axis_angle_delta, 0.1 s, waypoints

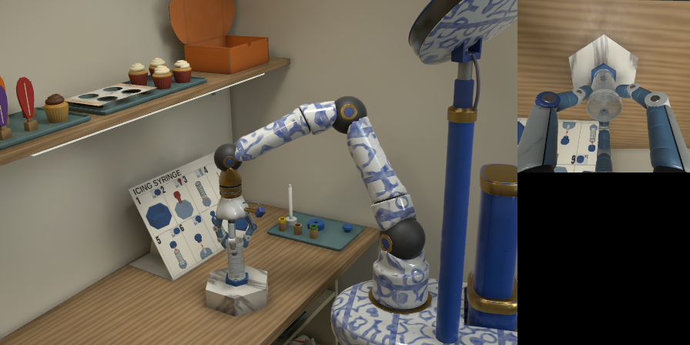R 501 10 164, -1 1 -100, 72 70 0, 41, tips 0 -28 145, 25 14 146, -24 15 146. Camera -40 1457 940, 29 -89 -35, -96 -29 -4

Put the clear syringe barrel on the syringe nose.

position: 0.0 0.0 -0.1; rotation: 0.00 -0.01 -1.00 51.2; gripper: 2.7; thumb: 0.0 2.2 -1.0; index: -3.1 -1.4 -1.7; middle: 2.8 -1.6 -1.6
